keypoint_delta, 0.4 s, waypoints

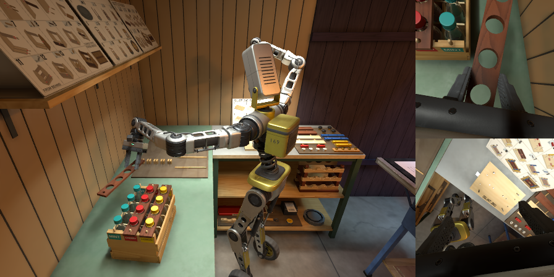R 301 321 1550, 0 100 0, 61 0 79, 110. L -370 619 928, -16 85 -50, -95 0 32, 45. Base. Camera 826, 0 45 89, 100 0 0

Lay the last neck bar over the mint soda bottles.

R501500500499500500499500500 L499500501510499496491499503 B500500592
